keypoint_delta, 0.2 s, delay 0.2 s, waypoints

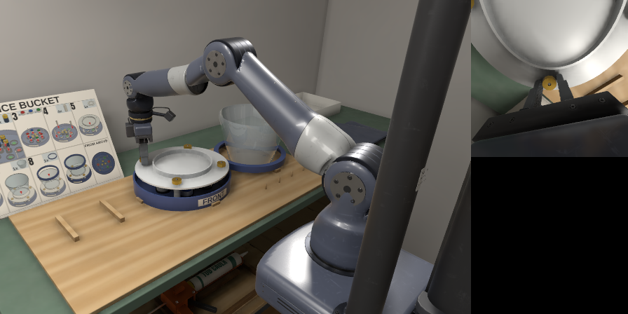R -257 485 1002, 1 100 -1, 33 -1 -94, 31. Base. Camera 583, 2 42 91, 100 -4 0

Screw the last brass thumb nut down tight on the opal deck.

R500500500471499473531499529 B499500500
